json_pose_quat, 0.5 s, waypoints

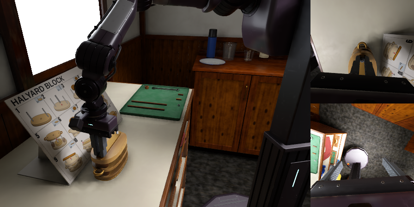R 457 -165 1242, 0 0 -100, 0 -100 0, 110. L -125 678 959, 1 0 -100, 51 86 0, 12. Base. Camera -689 613 1371, 89 -16 -42, -18 -98 0
{"right": {"position": [0.457, -0.165, 1.242], "rotation": [0.001, 1.000, 0.000, -0.001], "gripper": 0.110}, "left": {"position": [-0.125, 0.678, 0.959], "rotation": [0.004, 0.267, 0.964, -0.001], "gripper": 0.012}, "base": [0.000, 0.000, 0.000]}

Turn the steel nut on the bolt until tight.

{"right": {"position": [0.456, -0.165, 1.242], "rotation": [0.000, 1.000, -0.001, -0.001]}, "left": {"position": [-0.125, 0.677, 0.959], "rotation": [0.003, 0.311, 0.950, -0.002], "gripper": 0.027}}
